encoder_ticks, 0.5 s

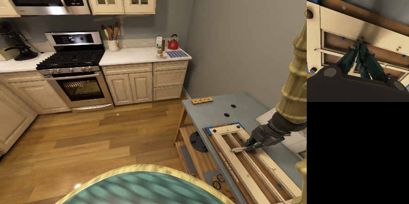R joints 141 -9 -30 129 55 -31 -10, 534 -402 59, 0 0 -100, -88 -48 0, 7. Torso joints 624. Base. Camera 129 26 618, 69 23 -68, 32 -95 0
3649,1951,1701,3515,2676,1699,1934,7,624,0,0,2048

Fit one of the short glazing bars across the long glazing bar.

3641,1963,1711,3514,2685,1716,1927,0,624,0,0,2048
